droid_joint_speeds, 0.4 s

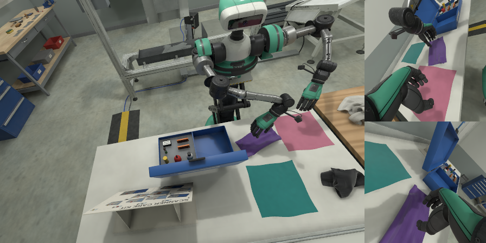R joints 93 -3 -99 69 -111 112 -37, 497 26 940, 0 -1 -100, 30 -95 1, 44, tips 15 17 124, 21 76 125, 4 76 126, -12 77 121, -28 79 109. L joints 56 100 -58 129 104 -46 -20, 382 291 988, 0 0 -100, -71 70 0, 44, tips 15 -17 124, 21 -76 125, 4 -76 125, -12 -77 122, -28 -79 109. Torso joints 280. Base. Camera 974 -364 1781, -62 -4 -78, 12 98 -14

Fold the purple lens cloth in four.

[-0.11, -0.05, -0.09, -0.11, -0.06, -0.09, 0.04, 0.65, 0.000, 0.023, -0.005, 0.000, -0.014, -0.003, 0.000, -0.011, -0.003, 0.000, -0.005, 0.000, 0.000, -0.005, 0.000, 0.00, 0.00, 0.00, 0.00, 0.00, 0.00, 0.00, 0.54, 0.000, 0.000, 0.000, 0.000, 0.000, 0.000, 0.000, 0.000, 0.000, 0.000, 0.000, 0.000, 0.000, 0.000, 0.000, 0.000, 0.000, 0.000, 0.000]
